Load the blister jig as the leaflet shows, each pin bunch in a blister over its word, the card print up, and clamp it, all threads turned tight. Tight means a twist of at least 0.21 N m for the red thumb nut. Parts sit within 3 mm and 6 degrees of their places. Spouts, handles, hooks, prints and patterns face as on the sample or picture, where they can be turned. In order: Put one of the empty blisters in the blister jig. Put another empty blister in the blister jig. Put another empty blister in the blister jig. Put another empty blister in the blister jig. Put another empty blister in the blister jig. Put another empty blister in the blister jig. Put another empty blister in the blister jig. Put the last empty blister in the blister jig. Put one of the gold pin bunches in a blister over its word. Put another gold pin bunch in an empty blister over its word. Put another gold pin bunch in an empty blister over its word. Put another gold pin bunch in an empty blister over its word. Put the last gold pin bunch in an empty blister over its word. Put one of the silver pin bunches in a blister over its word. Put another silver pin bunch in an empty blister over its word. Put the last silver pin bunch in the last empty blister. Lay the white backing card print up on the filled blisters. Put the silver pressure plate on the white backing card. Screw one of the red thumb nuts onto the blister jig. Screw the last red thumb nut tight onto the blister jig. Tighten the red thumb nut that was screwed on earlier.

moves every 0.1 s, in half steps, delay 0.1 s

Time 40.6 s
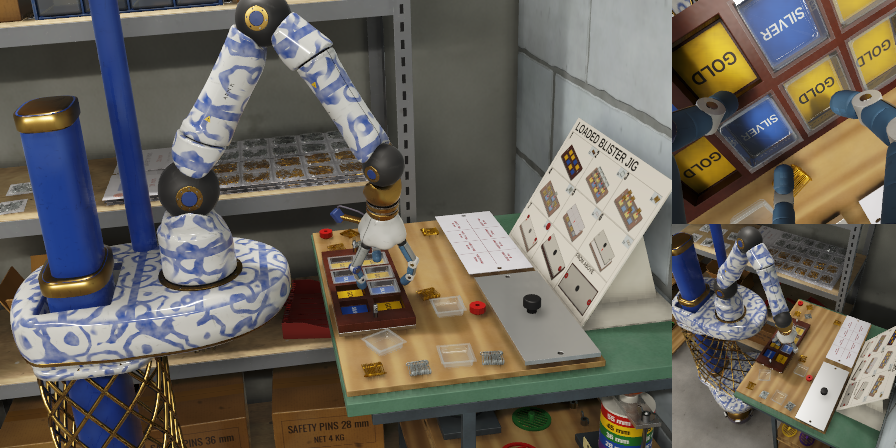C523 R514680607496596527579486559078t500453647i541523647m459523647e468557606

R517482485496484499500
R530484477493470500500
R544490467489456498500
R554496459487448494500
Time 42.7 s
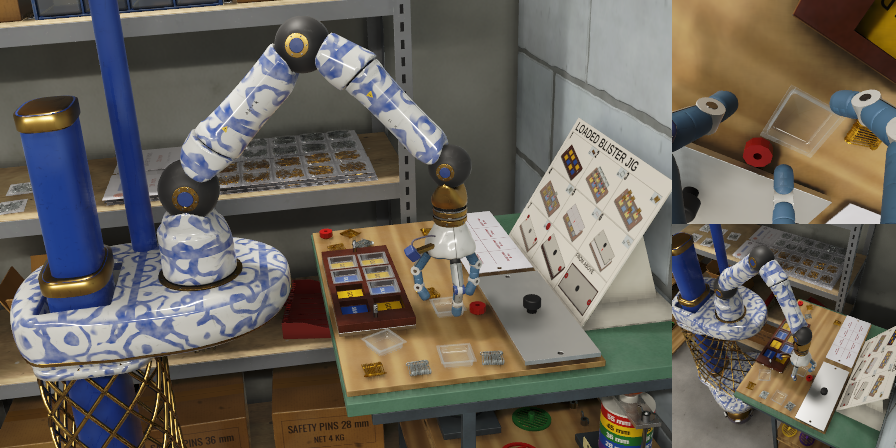C523 R544684583500600500488500599078t500453647i541523647m459523647e485569602

R498520499
R500518500t500503500i497499500m503499500
R500512500t500505500i495498500m504498500
R501506498t500505500m504498500
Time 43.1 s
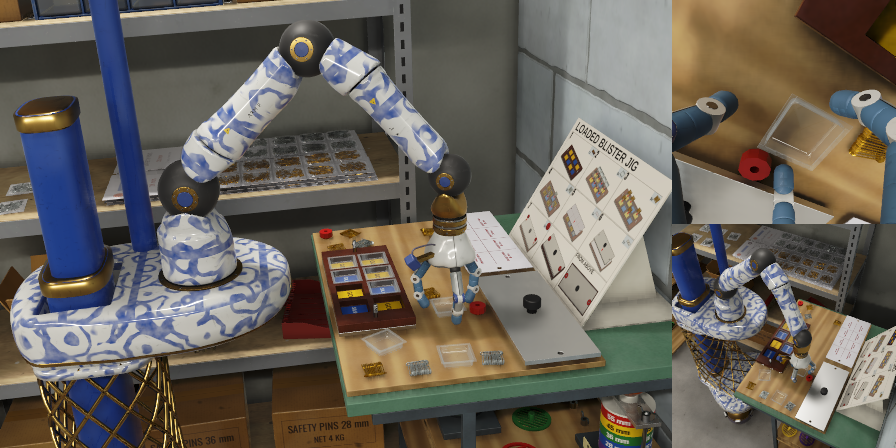C523 R544688583500600500488500599075t500455647i540523647m460523647e487571602

R500502500t500505500i496497500m504497500
Rt500505500i496497500m504497500
R500500500t500501500i498499500m502499500
hold
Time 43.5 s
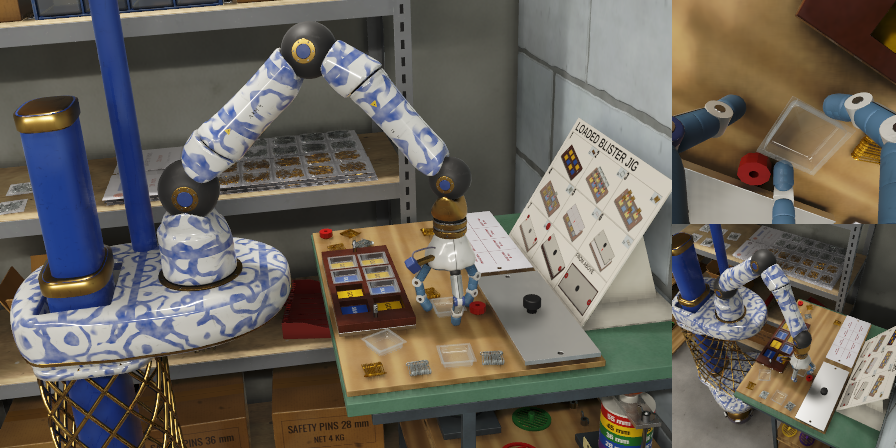C523 R544688583500600500488500599065t500461647i536520647m464520647e487571602

Ri499500499
R500498500
R500488500
R497476501
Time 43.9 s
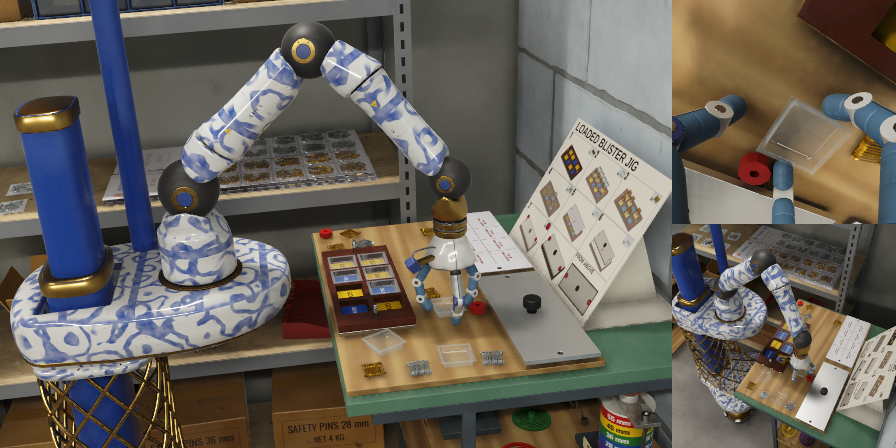C523 R544687583500600500488500599066t500460647i536520646m464520647e487571602

R491462503
R478454507
R454462515
R428476521
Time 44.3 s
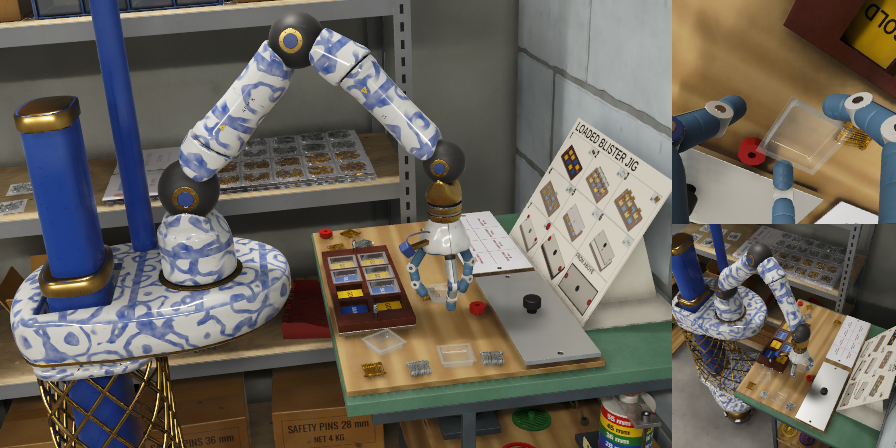C523 R539679584500600500488500599066t500460647i536520646m464520647e480564603

R408488529
R398496533
R395498533
R397500531
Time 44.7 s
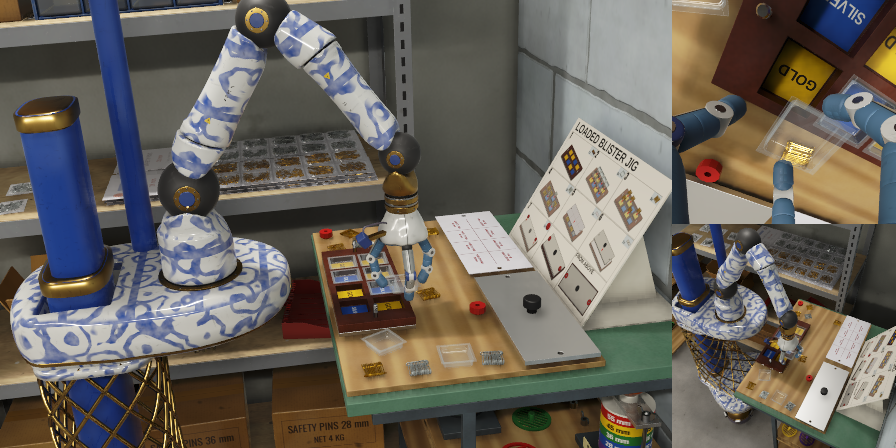C523 R519678591501600500488500599066t500460647i536520646m464520647e465555604

R402502530
R414504527
R442506518
R467506509
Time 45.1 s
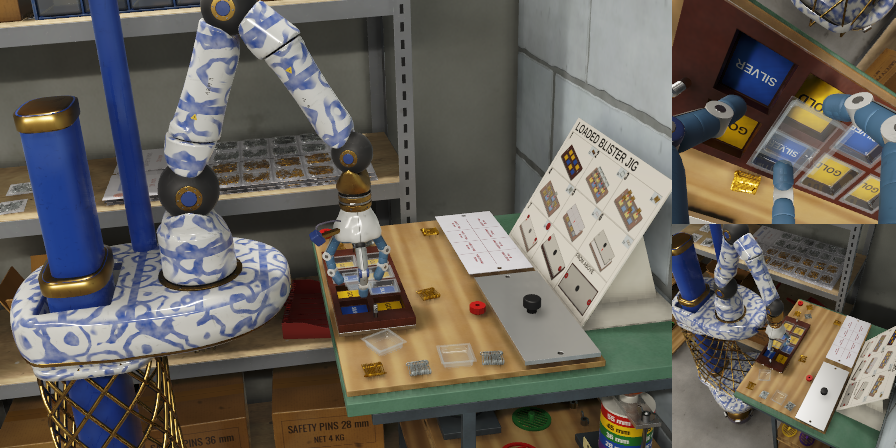C523 R501679596501600500488500599066t500460647i536520646m464520647e453550604

R488504504
R497502501
hold
R500500500
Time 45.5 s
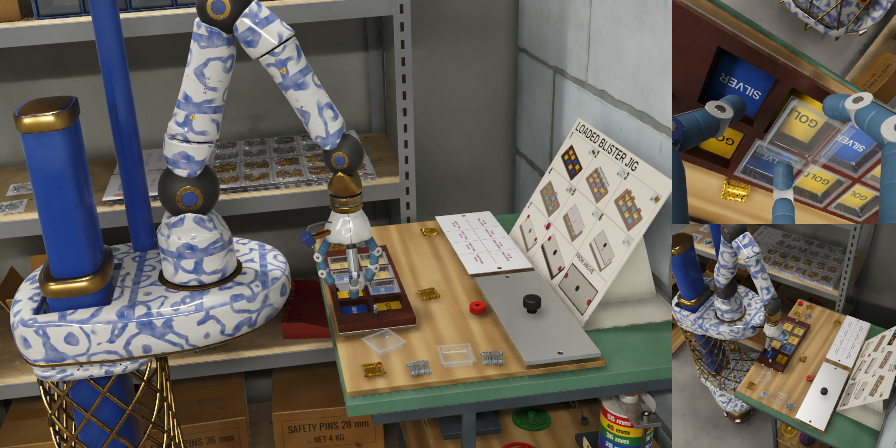C523 R499679597500600500488500599066t500460647i536520646m464520647e453550604

hold
R500500500
R500502500
R500506500
R500508500
R500510500
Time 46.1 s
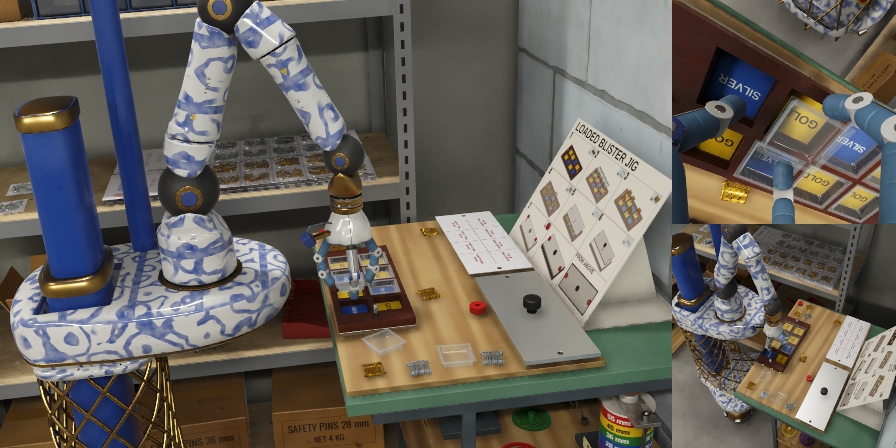C523 R499680597500600500488500599066t500460647i536520646m464520647e454551604

R500510500
R500508500
R500506500
Rt500498500i500501500m500501500
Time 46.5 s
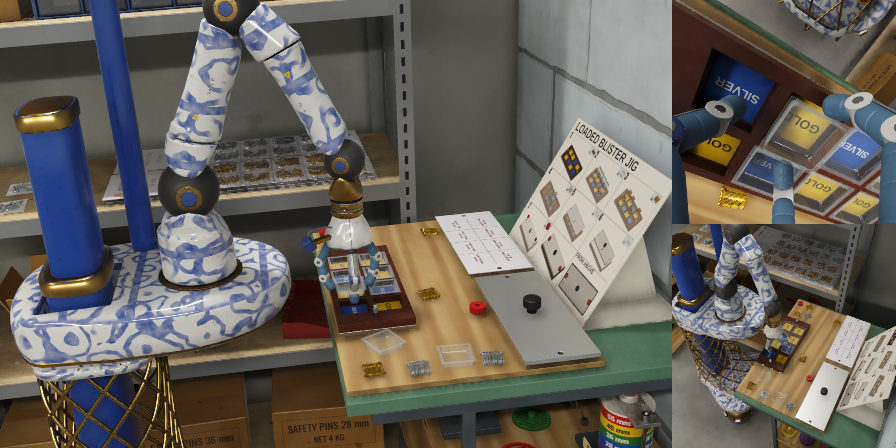C523 R499682597500600500488500599066t500460647i536520646m464520647e456551605

Rt500496500i503502500m497502500
Rt500494500i504503500m496503500
Ri504503500m496503500
hold
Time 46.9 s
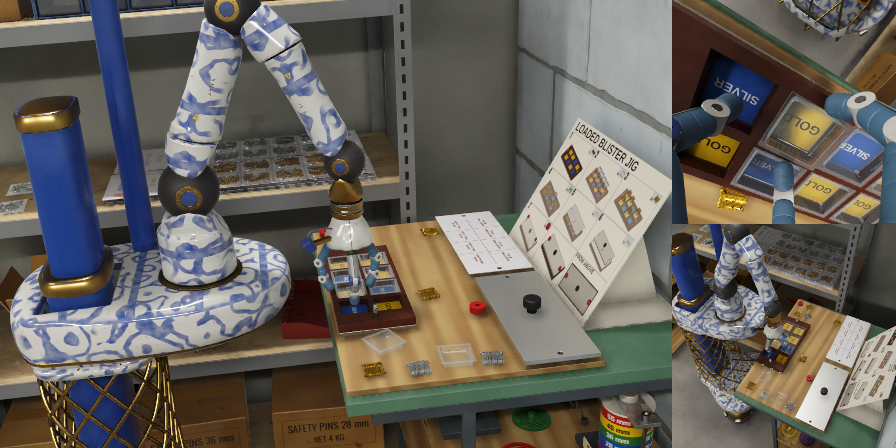C523 R499682597500600500488500599074t500455647i539522646m461522647e456551605

hold
hold
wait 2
R500490500
R501478498
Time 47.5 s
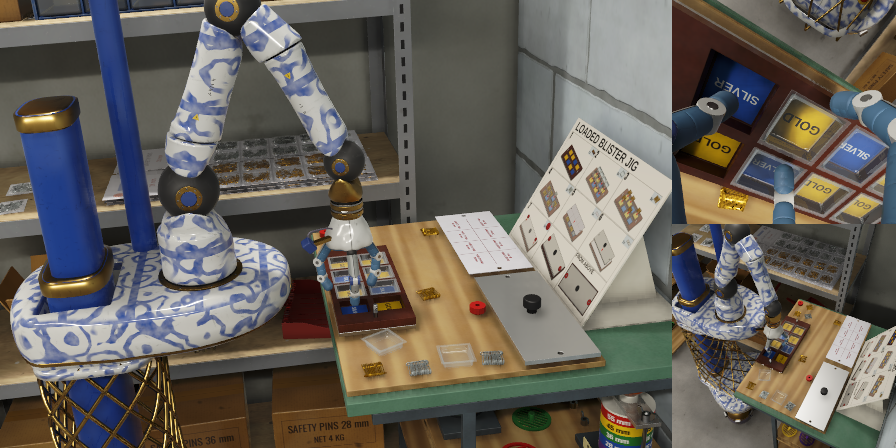C523 R499682597500600500488500599078t500454647i540524646m459523647e455551605

R506464492498508499500
R514458483497516501500
R525468466497532501500
R538482448494546501500
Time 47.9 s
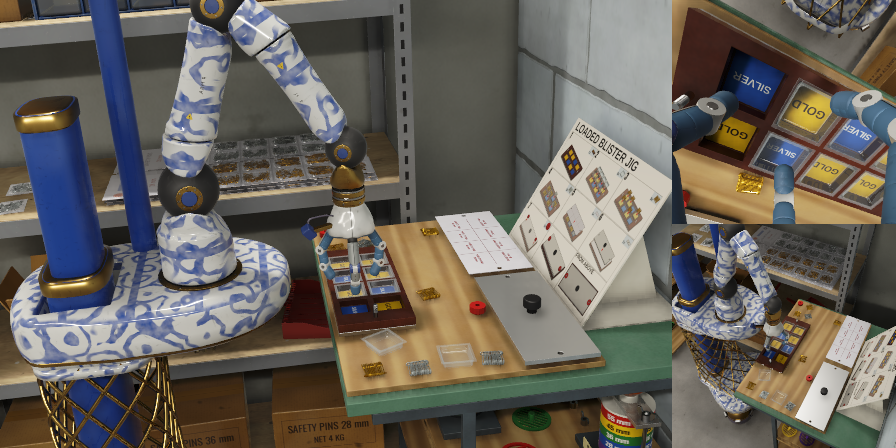C523 R502674593500600499500501600078t500454647i540524646m459524647e451549604

R547494438492558502500e544514510
R552498434492562502500
R552500434492564502500
R550500430493564503500
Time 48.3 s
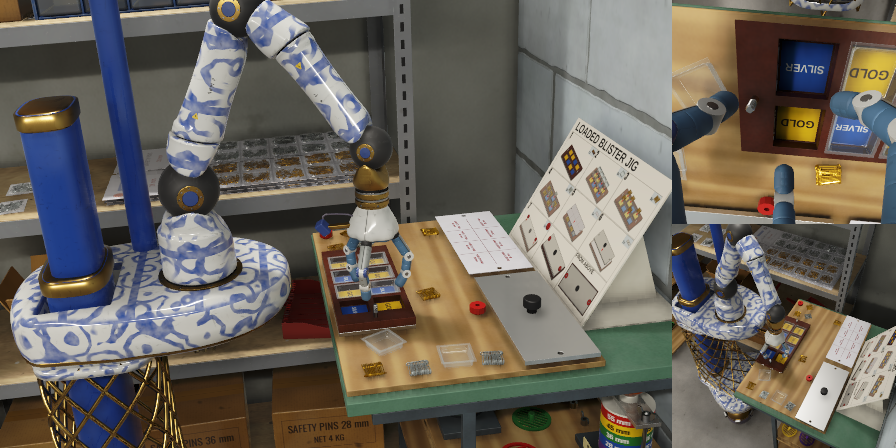C523 R513673579497600494543507590078t500454647i540524646m459524647e462553605

R552500431492564504500
R552500431492564504500
R552502431492564504500
R551502428494564506500
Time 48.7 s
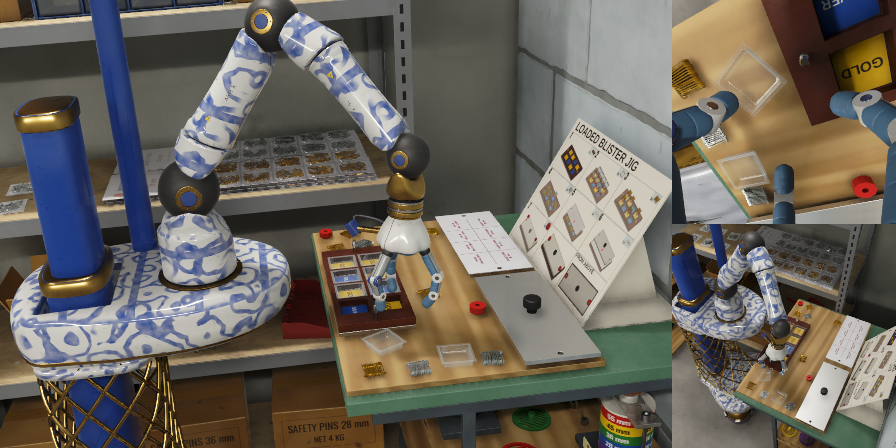C523 R523673564490599493580513559078t500454647i540524646m459524647e476562604

R553500429497564505500
R550500433497562505500
R544508438497556505500
R536516450498546503500e551560474
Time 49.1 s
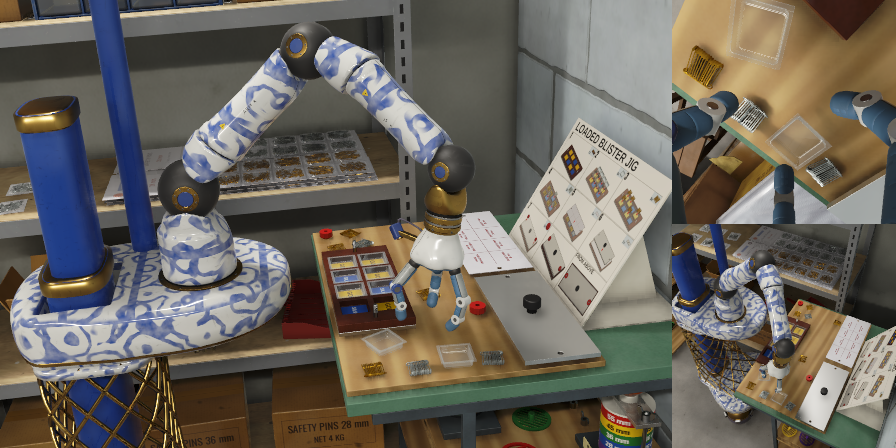C523 R534674550482598497597518518078t500454647i540524646m459524647e490574598

R524526468499530502500e537546481
R514534483499516502500
R504530493
R501520498
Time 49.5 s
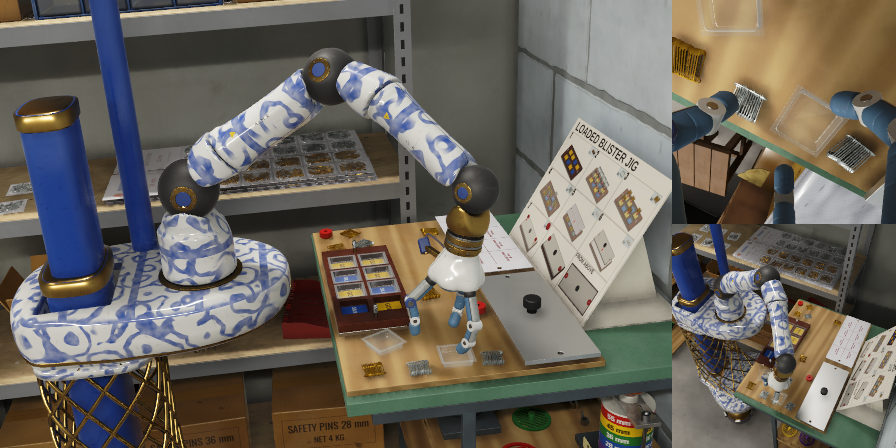C523 R537680545480598500598520503078t500454647i540524646m459524647e496582595

R499510502
hold
R500500500
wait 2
R500504500
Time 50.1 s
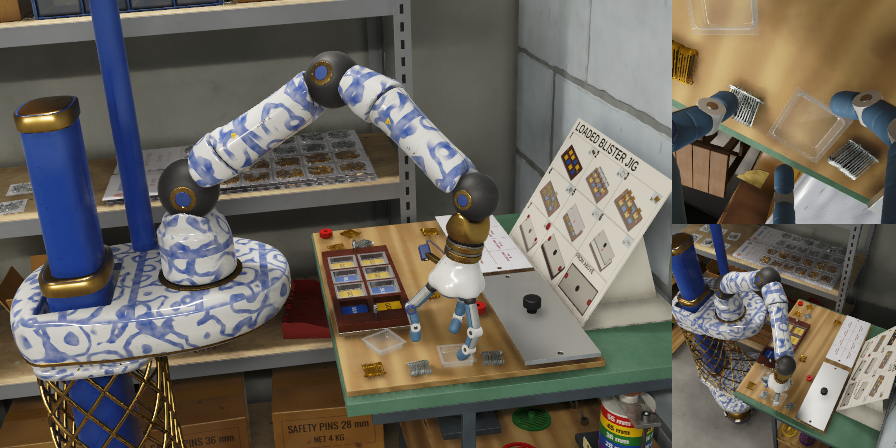C523 R537681545480598499598520503078t500454647i540524646m459524647e497583595

R500508500
R501514498500498500500
R501518498500496500500
R500520500
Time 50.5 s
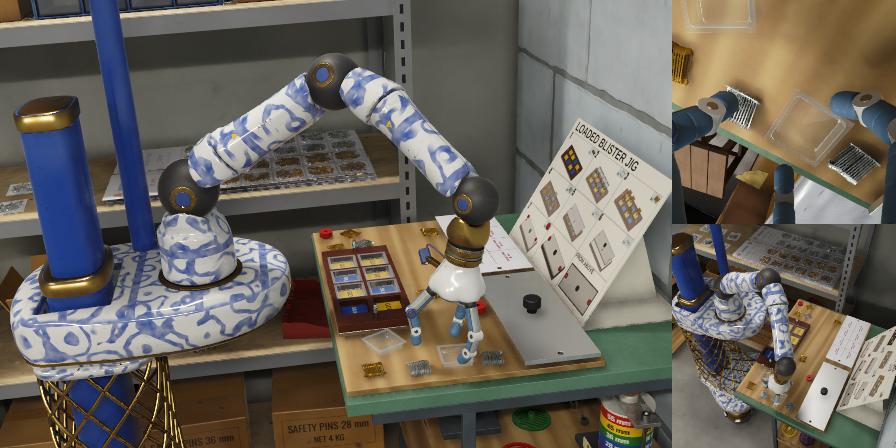C523 R538684545480598499598520505078t500454647i540524646m459524647e497584594

R500516500t500503500i498498500m502498500
R500510500t500505500i496497500m504497500
R500506500t500505500
Rt500505500i496498500m505498500
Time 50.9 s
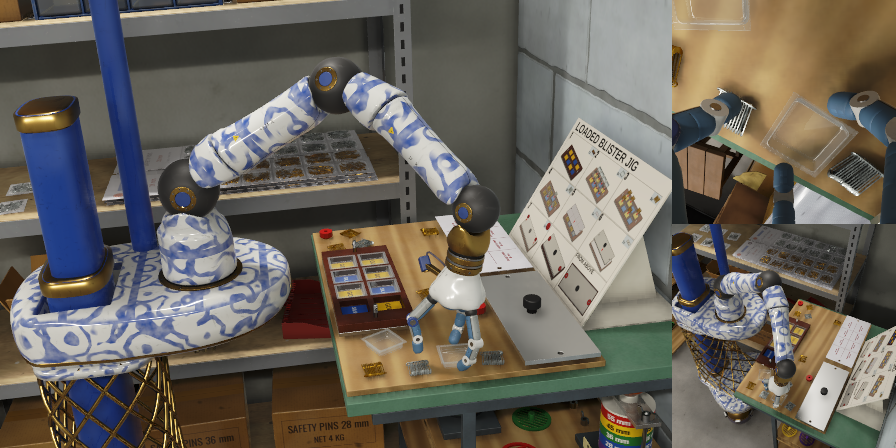C523 R538687545480598499598520505070t500458647i538522646m462521647e498585594

Rt500504500i496498500m505498500
R500500500t500502500i498499500m502499500
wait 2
R500498500
R500490500
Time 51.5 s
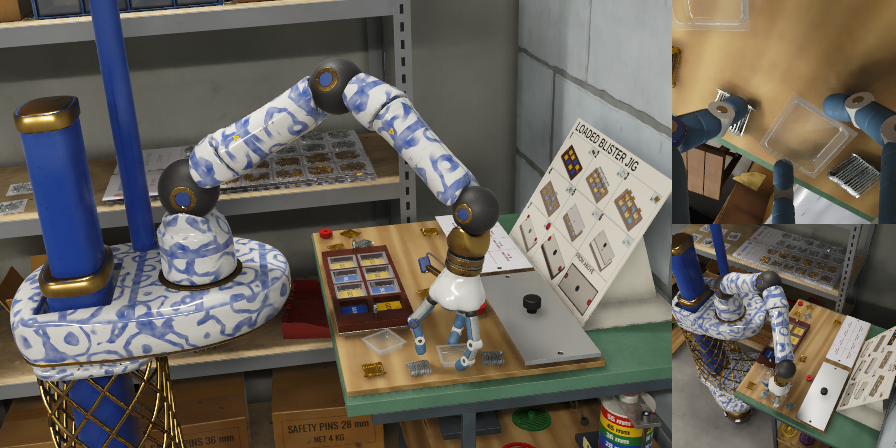C523 R538687545480598499598520505065t500461647i536520646m464520647e498585594

R500478500
R499460502
R498446503
R490446515
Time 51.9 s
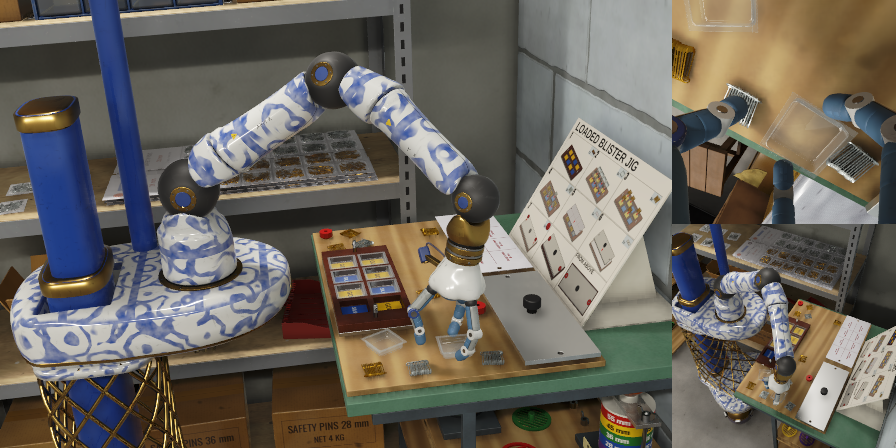C523 R537679546481598499598519505065t500461647i536520646m464520647e496581595

R483454529500498500500
R469470554
R456484572500496500500e460454552
R448494583
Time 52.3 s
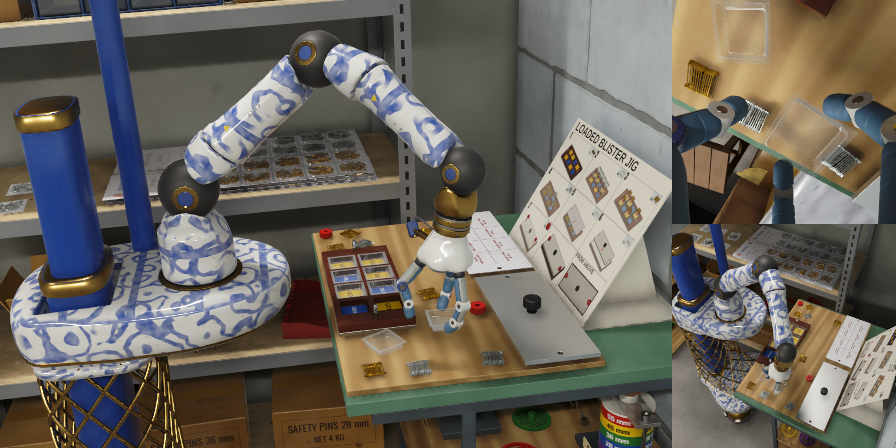C523 R531673556481598498598519507065t500461647i536520646m464520647e488572603

R446498587502496501500
R445498588501496503500
R447500589499496502500
R451504583
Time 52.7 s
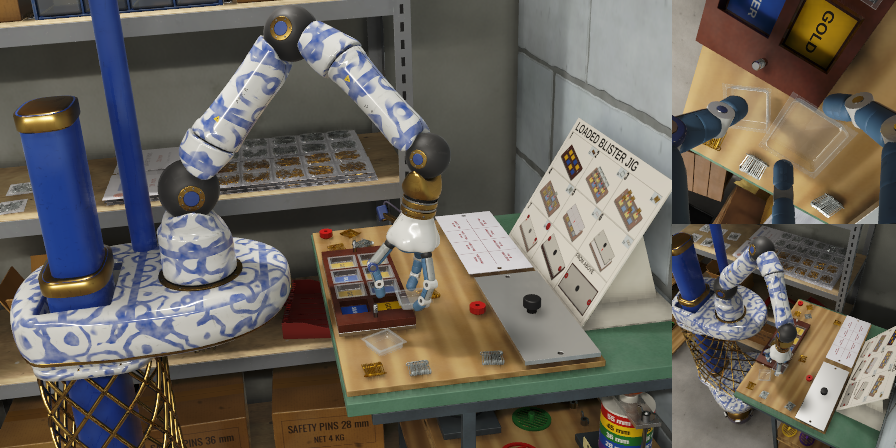C523 R520672574481598497598519510065t500461647i536520646m464520647e477563612

R456508572502498501500
R468518551
R480524533502498501500
R493524514
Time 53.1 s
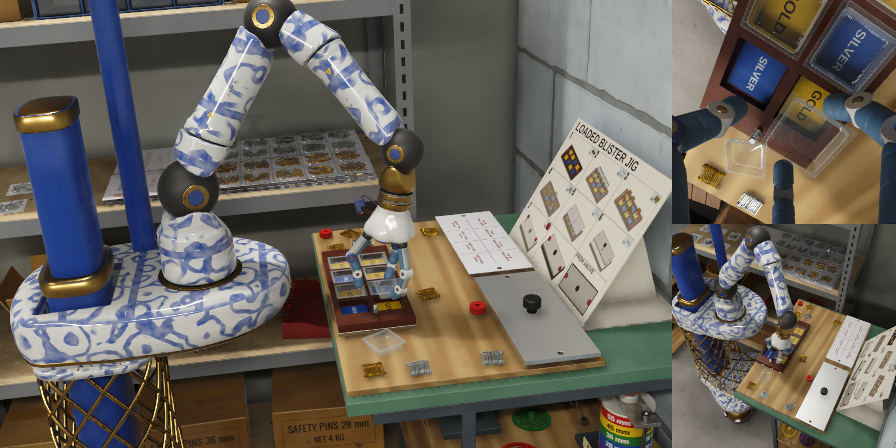C523 R512676586481598498598519511065t500461647i536520646m464520647e471560616

R498518503
R500510500
hold
hold
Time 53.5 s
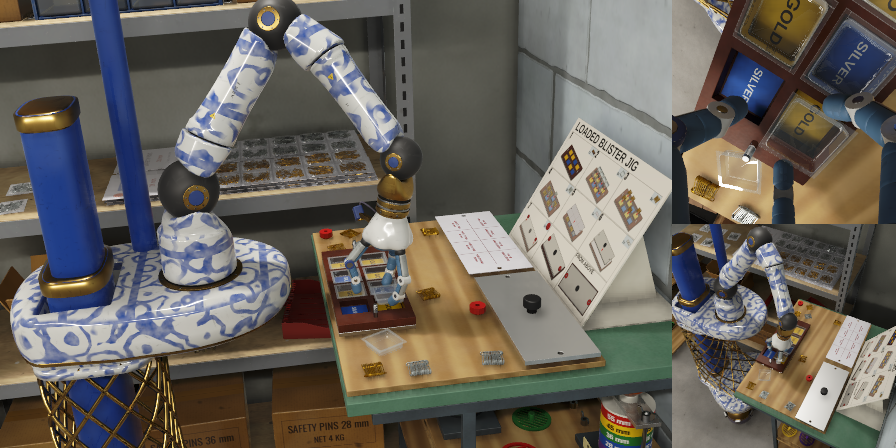C523 R512679587481598498597519511065t500461647i536520646m464520647e473561616

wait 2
R500502500
R500506500
R498508499
R498508499
R500510500
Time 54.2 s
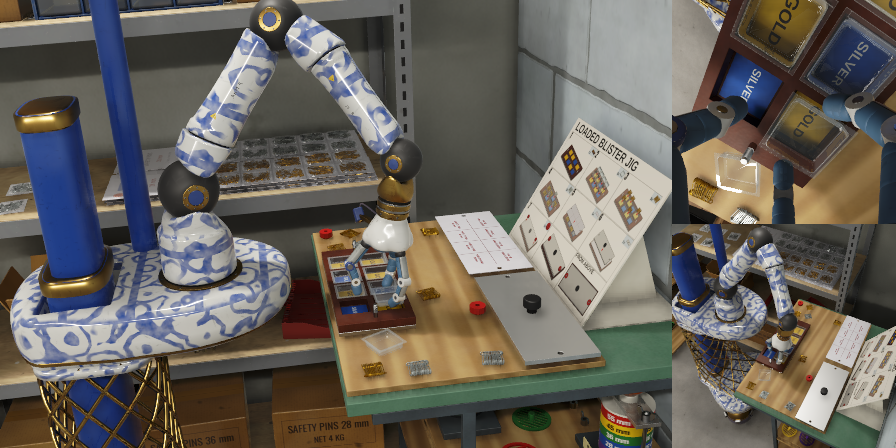C523 R512680587481598498597519511065t500461647i536520646m464520647e473561616

R500508500
R500506500i499500500
Rt500498500i500501500m500501500
Rt500495500i503502500m497502500
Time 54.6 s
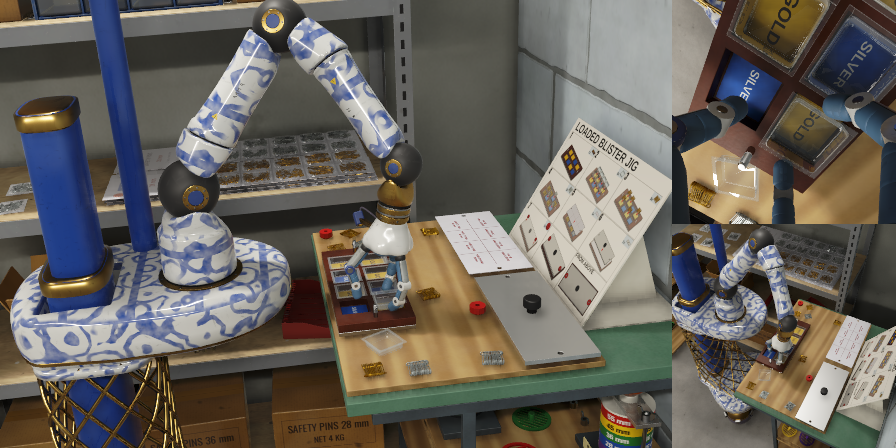C523 R512681587481598498597519511065t500461647i536520647m464520647e474562616

Rt500493500i504503500m495503500
Rt500494500
Ri503502500
Ri503502500
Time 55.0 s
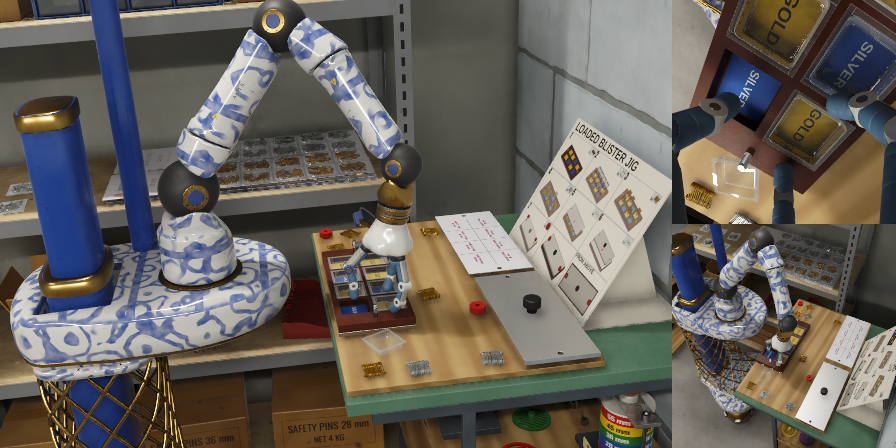C523 R512681587481598498598519511076t500454647i539523646m460523647e474562616

hold
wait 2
R500490500i502501501
R499480497
R501468488498500496500i499500500e480486501
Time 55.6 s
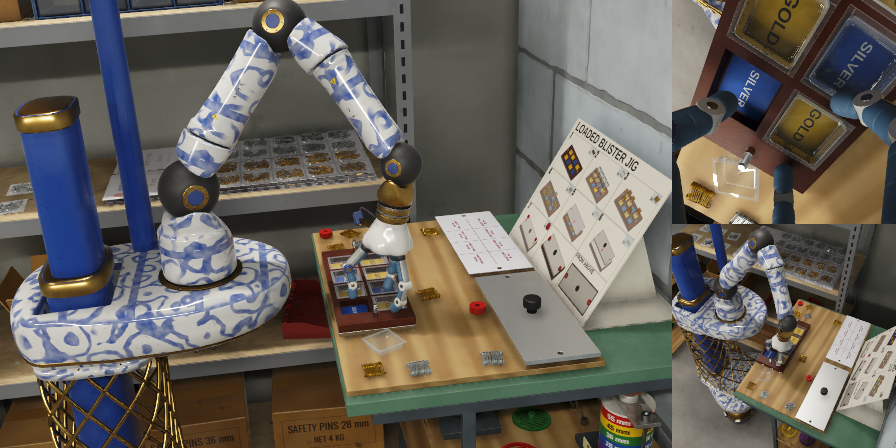C523 R512680587481598498598519511079t500453647i542524647m459523647e473561616

R502464472496502492500
R504472447493504486500
R504484423492506480500
R504494409488506475500
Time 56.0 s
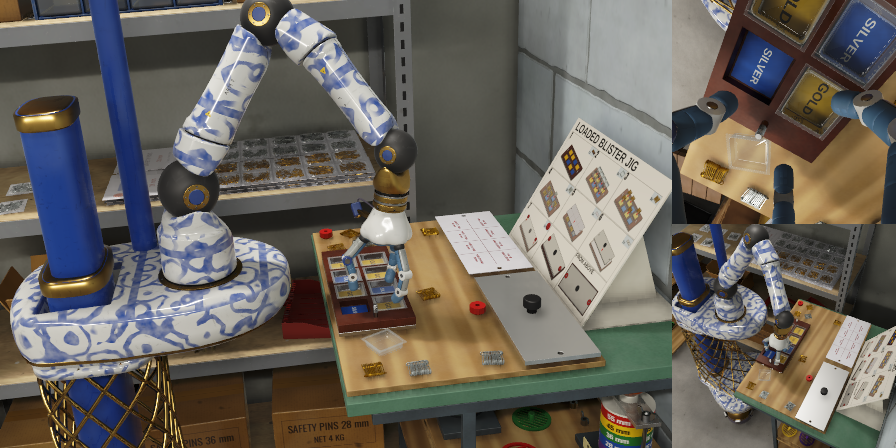C523 R513674578489599495599511509078t500453647i541524647m459523647e468557612

R506500405486506474500
R504508416487504477500
R504516433488504482500
R503526456492504487500
